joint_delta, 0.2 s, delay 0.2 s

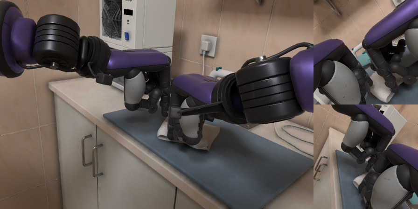R joints -53 124 42 127 12 -38 105, 781 -274 886, 37 21 -91, 87 26 41, 0, tips 37 77 141, 30 82 217, 11 76 130, -17 70 116, -39 68 105. L joints 90 12 -89 92 -147 42 -118, 846 -239 922, 30 -36 -88, -66 59 -46, 0, tips 36 -77 140, 30 -84 218, 11 -76 130, -18 -70 116, -39 -68 105. Torso joints 343. Camera 169 -255 1204, 93 5 -37, 8 -99 7

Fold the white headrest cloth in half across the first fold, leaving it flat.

R511520475478478519536500t501500500i500500500r500500501l500500500 L502500500500503501499501t500500500i500500501m500500500r500500500l500500500 T499
